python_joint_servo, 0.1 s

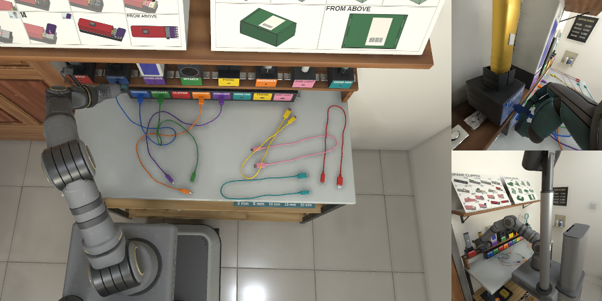R joints -18 48 11 83 111 -62 -19, 597 109 126, 50 0 -87, 10 -99 5, 3, tips 15 27 91, 15 48 91, 6 38 53. Torso joints 578. Base. Camera 85 -249 1145, 29 1 -96, 2 -100 0
arm.servo_j([-0.321, 0.833, 0.197, 1.452, 1.945, -1.082, -0.325])
arm.gripper.move(0.003)
arm.move_thumb(0.015, 0.027, 0.091)
arm.move_index(0.015, 0.048, 0.091)
arm.move_middle(0.006, 0.038, 0.053)
torso.move(0.578)
base.move(0.000, 0.000, 0.000)

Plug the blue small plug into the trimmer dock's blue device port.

arm.servo_j([-0.305, 0.821, 0.199, 1.471, 1.927, -1.037, -0.339])
arm.gripper.move(0.000)
arm.move_thumb(0.019, 0.051, 0.075)
arm.move_index(0.021, 0.028, 0.075)
arm.move_middle(0.006, 0.037, 0.053)
